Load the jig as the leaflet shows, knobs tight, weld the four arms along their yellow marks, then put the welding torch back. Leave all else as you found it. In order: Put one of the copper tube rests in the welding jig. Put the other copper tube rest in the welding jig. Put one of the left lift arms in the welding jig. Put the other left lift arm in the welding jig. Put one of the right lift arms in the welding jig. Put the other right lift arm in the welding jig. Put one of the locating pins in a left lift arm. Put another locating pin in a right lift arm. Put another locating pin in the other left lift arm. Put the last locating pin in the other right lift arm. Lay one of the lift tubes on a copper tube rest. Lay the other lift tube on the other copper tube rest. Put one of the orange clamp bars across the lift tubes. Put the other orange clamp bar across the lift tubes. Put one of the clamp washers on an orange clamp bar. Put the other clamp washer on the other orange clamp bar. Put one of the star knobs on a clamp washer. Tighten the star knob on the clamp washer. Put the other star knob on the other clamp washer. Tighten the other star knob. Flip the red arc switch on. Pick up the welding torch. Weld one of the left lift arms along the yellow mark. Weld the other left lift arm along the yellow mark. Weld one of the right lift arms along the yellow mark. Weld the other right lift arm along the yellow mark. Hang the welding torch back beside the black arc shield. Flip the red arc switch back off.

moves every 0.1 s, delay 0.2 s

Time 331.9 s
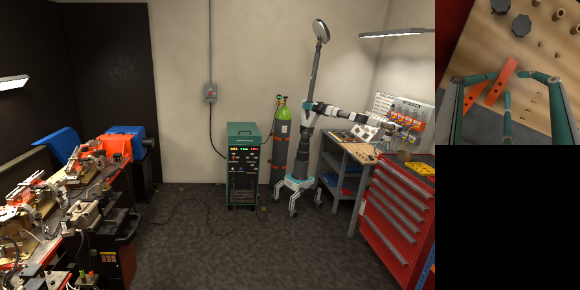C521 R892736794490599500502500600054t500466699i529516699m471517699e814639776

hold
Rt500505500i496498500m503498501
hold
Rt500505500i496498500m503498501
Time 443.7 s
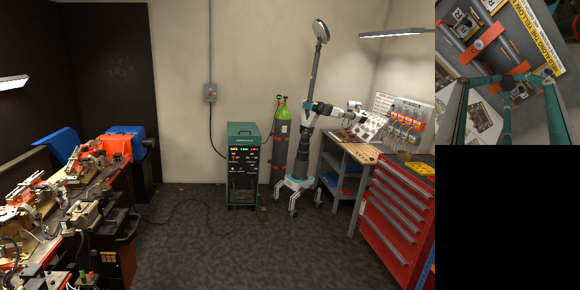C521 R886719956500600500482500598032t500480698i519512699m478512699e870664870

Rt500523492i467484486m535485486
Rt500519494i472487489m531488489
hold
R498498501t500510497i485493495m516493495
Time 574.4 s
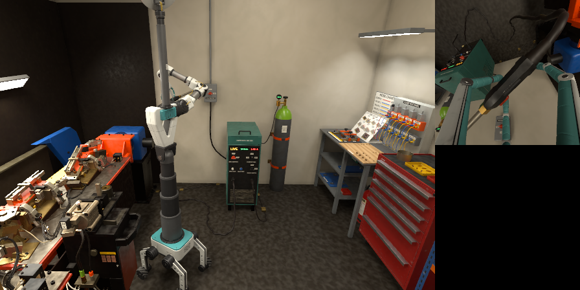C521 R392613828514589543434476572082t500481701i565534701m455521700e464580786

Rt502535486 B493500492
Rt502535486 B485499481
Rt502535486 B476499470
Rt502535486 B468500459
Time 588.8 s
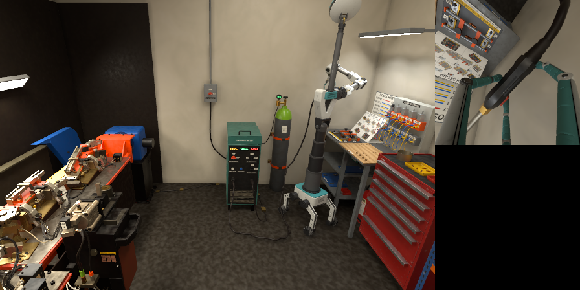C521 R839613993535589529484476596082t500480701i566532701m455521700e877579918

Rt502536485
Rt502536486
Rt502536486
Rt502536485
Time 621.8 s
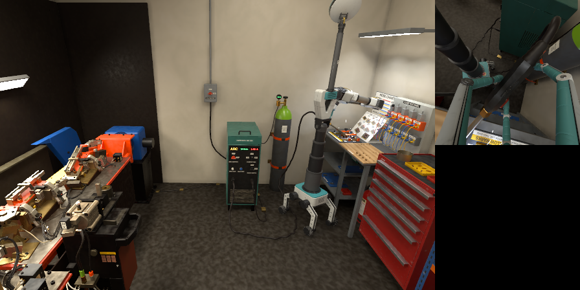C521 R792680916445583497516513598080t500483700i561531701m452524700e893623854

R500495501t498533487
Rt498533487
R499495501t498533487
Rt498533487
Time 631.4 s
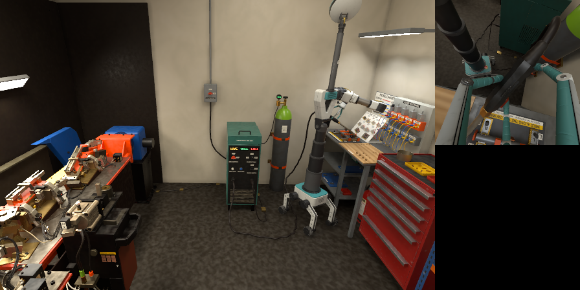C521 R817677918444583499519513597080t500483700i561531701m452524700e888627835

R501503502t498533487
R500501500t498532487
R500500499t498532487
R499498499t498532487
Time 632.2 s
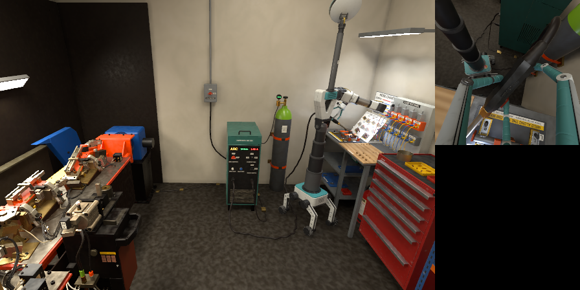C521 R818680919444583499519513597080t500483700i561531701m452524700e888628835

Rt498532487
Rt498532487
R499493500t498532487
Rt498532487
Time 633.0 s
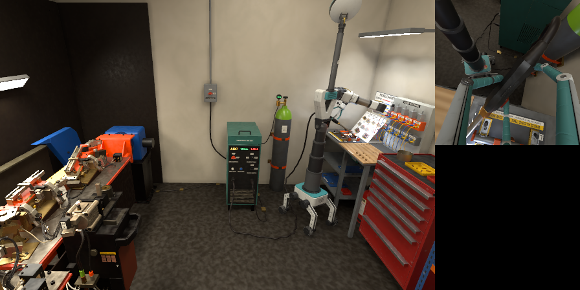C521 R818680919444583499519513597080t500483700i561531701m452524700e888627836

R499495501t498532487
Rt498533487
R499496501t498533487
R499496501t498532487
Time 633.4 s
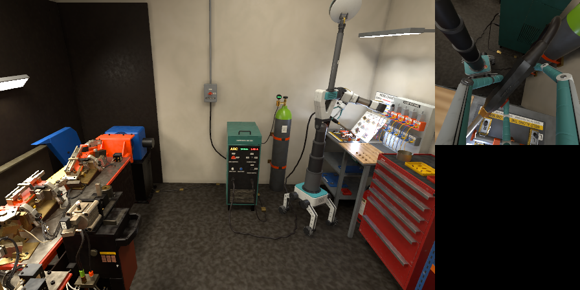C521 R818679920444583499519513597080t500483700i561531701m452524700e888627836

R499496501t498532487
R500495502t498532487
Rt498533487
R500495501t498533487
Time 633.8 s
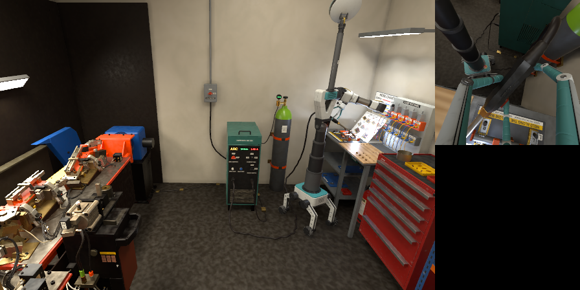C521 R818680920444583499519513597080t500483700i561531701m452524700e889627837

R499495501t498532487
R499496501t498532487
R499496501t498532487
R499496501t498533487
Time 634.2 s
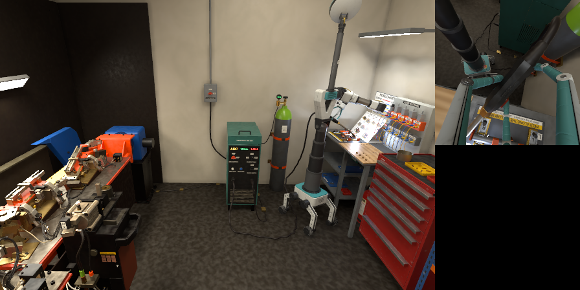C521 R818679921444583499519513597080t500483700i561531701m452524700e889627838

Rt498533487e499504503
R499495501t498532487
R500495501t498532487
R500495501t498532487
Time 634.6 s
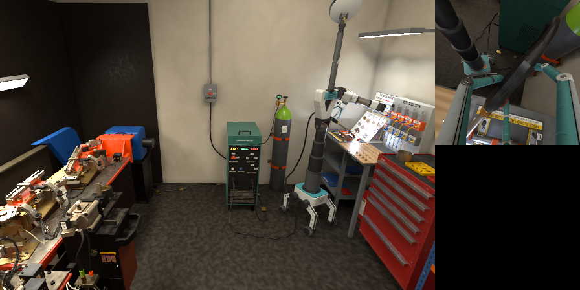C521 R818680921444583499519513597080t500483700i561531701m452524700e889628838

R500495501t498533487
Rt498533487
R499495501t498532487
R499496501t498532487
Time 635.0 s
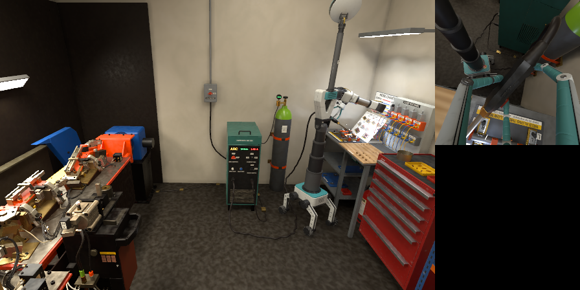C521 R818679922444583499519513597080t500483700i561531701m452524700e889628839

R499496501t498532487
R499496501t498533487
Rt498533487
R500495501t498532487
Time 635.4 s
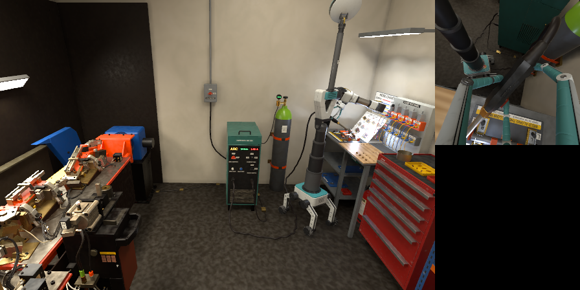C521 R818680922444583499519513597080t500483700i561531701m452524700e889628840

R500495501t498532487
Rt498532487
R499495501t498533487
R499495501t498533487
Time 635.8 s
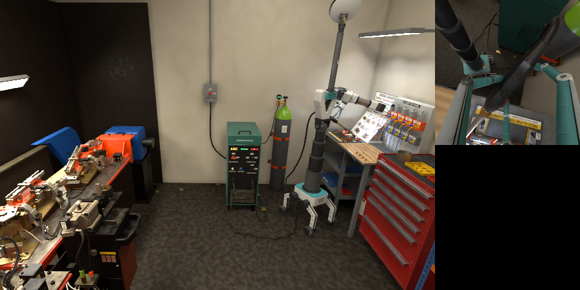C521 R818679923444583499519513597080t500483700i561531701m452524700e889628840

Rt498532487
R499496501t498532487
Rt498532487
R499496501t498533487
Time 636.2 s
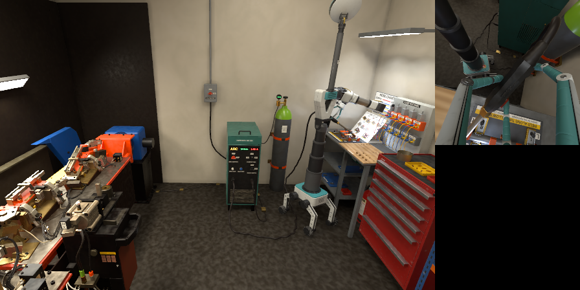C521 R818679923444583499519513597080t500483700i561531701m452524700e889628841

R500495501t498533487
R500495501t498532487
R500495501t498532487
Rt498532487
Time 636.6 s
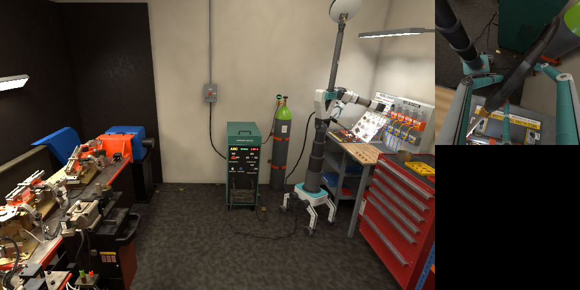C521 R818680924444583499519513597080t500483700i561531701m452524700e889628841

R499495501t498533487
R499495501t498533487
Rt498532487
Rt498532487
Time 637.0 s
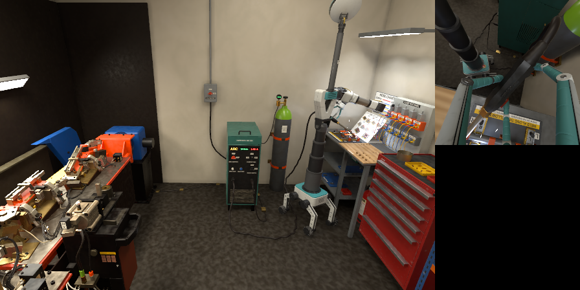C521 R818679924444583499519513597080t500483700i561531701m452524700e890628842

R500496500t498532487
Rt498533487
Rt498533487
Rt498532487
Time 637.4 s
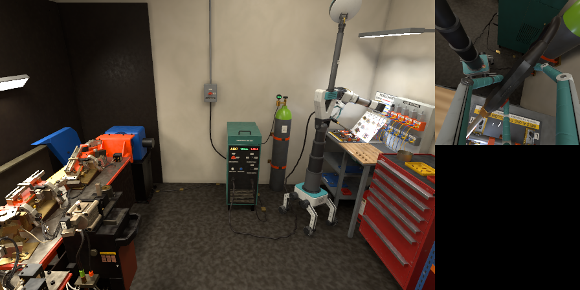C521 R818679925444583499519513597080t500483700i561531701m452524700e890628842

R499495499t498532487
R498494499t498532487
R494491497t498533487
R489486495t498533487
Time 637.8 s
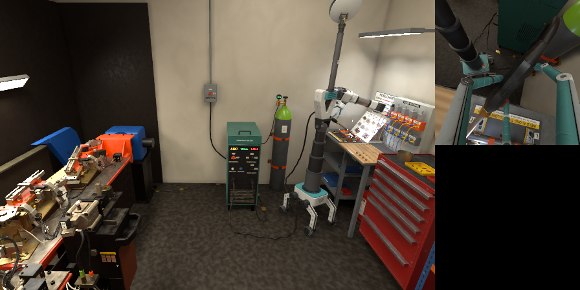C521 R818680925444583499519513597080t500483700i561531701m452524700e890628842

R491480495t498532487
R496475498t498532487
R503471501t498533487e502497506
R506469505500500499500t498533487
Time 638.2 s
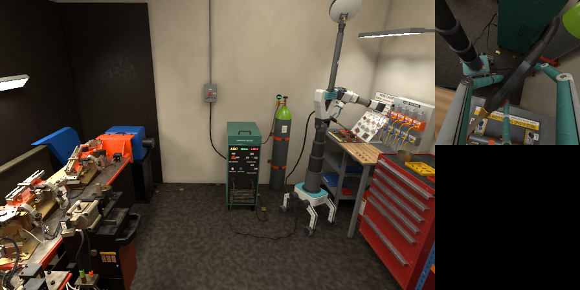C521 R816676924445583499519513597080t500483700i561531701m452524700e890627843

R505473510501499494500t498533487
R501481515501499488500t498532487
R497490520502498481500t498533487
R495496524502498478500t498533487
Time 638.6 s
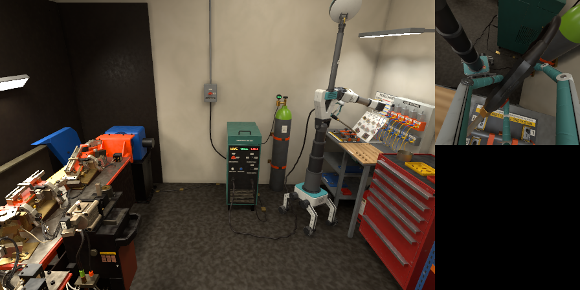C521 R817669926447585499519513597080t500483700i561531701m452524700e892624848

R494500526502497476500t498533487e508474564
R493502526502497476500t498533487
R492502526502497476500t498533487
R492502525503497476500t498533487
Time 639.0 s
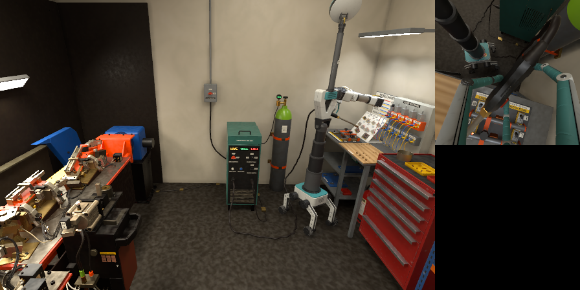C521 R818670933467594499518507598080t500483700i561531701m452524700e895615867

R492502524503498477500t498533487
R493502523503498478500t498533487
R493502520502498480500t498533487
R494501518502498482500t498533487
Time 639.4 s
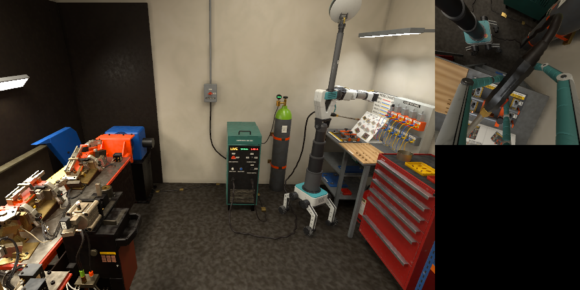C521 R817673942492600501516501599080t500483700i562531701m452524701e892607890

R495499514502498485500t498533487
R496498510502499488500t498533487
R497496505t498533487
R498496501501500495500t498533487
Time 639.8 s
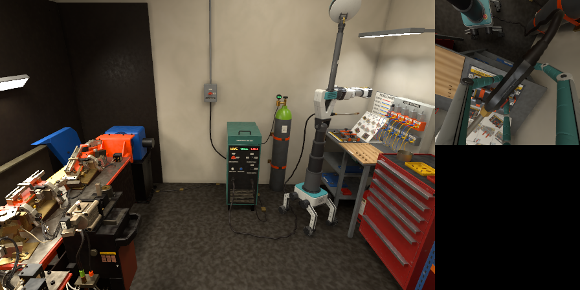C521 R817675948508600502513497599080t500483700i562531701m453524701e888603903

R499495499t498533487
Rt498533487
Rt498533487
Rt498533487
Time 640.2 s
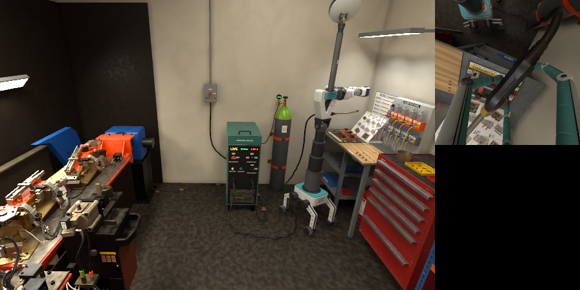C521 R817675950515599503513495599080t500483700i562530701m453524701e885601908

Rt498533487
Rt498533487
R499494497t498533487
Rt498533487
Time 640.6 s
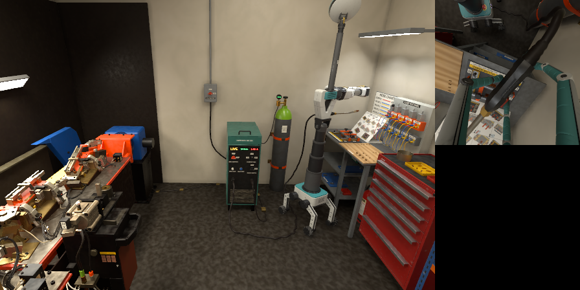C521 R817675950515599503513495599080t500483700i562530701m453524701e885601908

Rt498533487
R499494497t498533487
Rt498533487
Rt498533487
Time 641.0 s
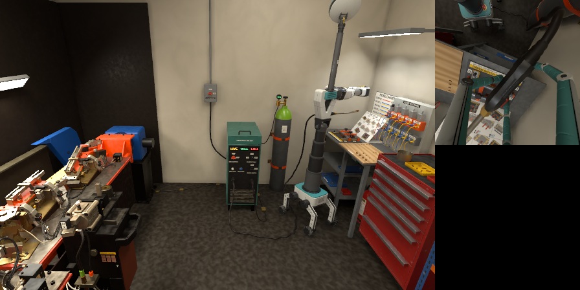C521 R817675950515599503513495599080t500483700i562530701m453524701e885601908

Rt498533487m524471493
Rt498533487 B498503501
Rt498533487 B492513503
Rt498533487 B484526505
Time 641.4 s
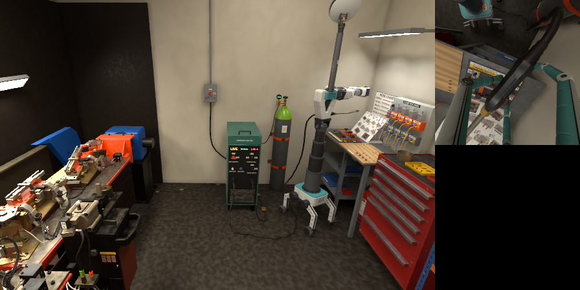C521 R817675950515599503513495599080t500483700i562530701m453524701e885601908

R495492494501500498500t498533487 B479536507
Rt498532487 B479537508
Rt498533487 B483529506
Rt498533487 B491514503
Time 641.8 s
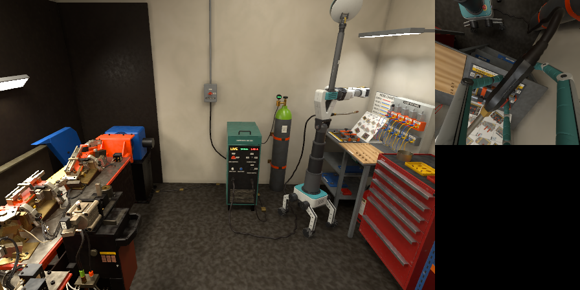C521 R810675940514599503511495599080t500483700i562531701m453524701e875601899

Rt498533487
Rt498533487
Rt498533487
Rt498533487
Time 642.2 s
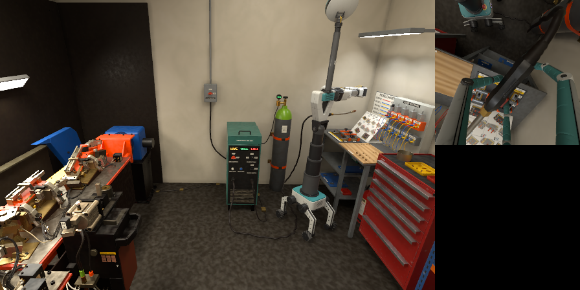C521 R802674934516599504510494599080t500482700i563530701m453524700e874602894

Rt498533487
Rt498533487
Rt498533487
Rt498533487
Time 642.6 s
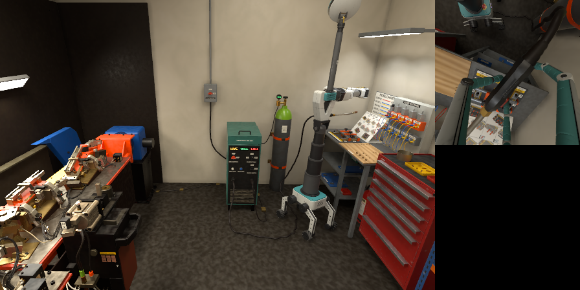C521 R806676936515599503511495599080t500483700i563530701m453524700e874601895

Rt498533488
Rt498533488
Rt498533487
R500495498t498533487m523471494
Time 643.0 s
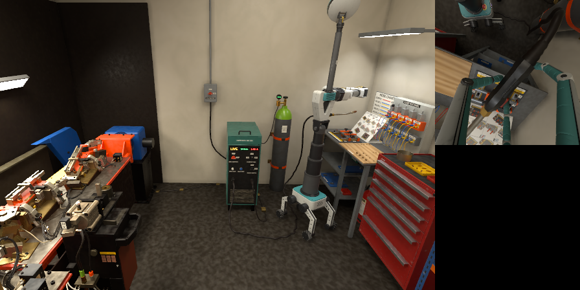C521 R804675935515599504510495599080t500482701i563530701m453524700e873601895

Rt498533487
Rt498533487
Rt498533487
Rt498533487
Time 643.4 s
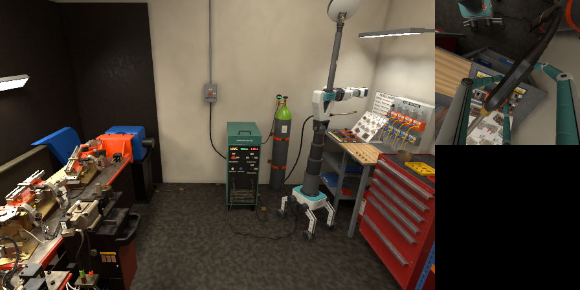C521 R805675935515599504510495599080t500482701i563530701m453524701e874601895

Rt498533487
Rt498533487
Rt498533487
Rt498533487
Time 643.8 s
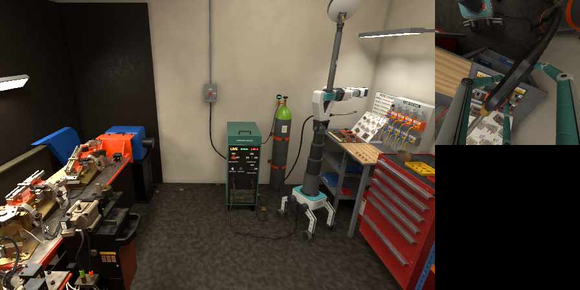C521 R805675935515599504510495599080t500482701i563530701m453524701e874601895

Rt498533487
Rt498533487
Rt498533487 B498502500
Rt498533487 B492506500
